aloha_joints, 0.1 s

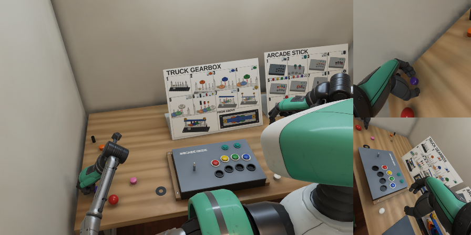R joints 95 70 -69 131 -94 71 -155, 421 -146 205, 0 0 -100, 80 61 0, 45, tips 15 17 124, 24 76 126, 6 77 125, -10 40 66, -21 39 60. L joints 16 63 -8 106 27 -102 90, 447 502 17, -1 0 -100, -18 -98 0, 40, tips 15 -19 124, 24 -74 125, 6 -74 125, -10 -41 66, -21 -39 60. Torso joints 239. Base. Camera -159 308 789, 77 -13 -63, -18 -98 -2
[0.283, 1.091, -0.136, 1.852, 0.470, -1.784, 1.574, 0.42, 0.015, -0.019, 0.124, 0.024, -0.074, 0.125, 0.006, -0.074, 0.125, -0.010, -0.041, 0.066, -0.021, -0.039, 0.060, 1.652, 1.226, -1.198, 2.283, -1.632, 1.237, -2.702, 0.47, 0.015, 0.017, 0.124, 0.024, 0.076, 0.126, 0.006, 0.077, 0.125, -0.010, 0.040, 0.066, -0.021, 0.039, 0.060, 0.239, 0.000, 0.000, 0.000]

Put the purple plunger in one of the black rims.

[0.282, 1.086, -0.141, 1.846, 0.465, -1.777, 1.576, 0.42, 0.015, -0.019, 0.124, 0.024, -0.074, 0.125, 0.006, -0.074, 0.125, -0.010, -0.041, 0.066, -0.021, -0.039, 0.060, 1.652, 1.225, -1.198, 2.282, -1.633, 1.238, -2.701, 0.47, 0.015, 0.017, 0.125, 0.024, 0.076, 0.126, 0.006, 0.077, 0.125, -0.010, 0.040, 0.065, -0.021, 0.039, 0.060, 0.239, 0.000, 0.000, 0.000]
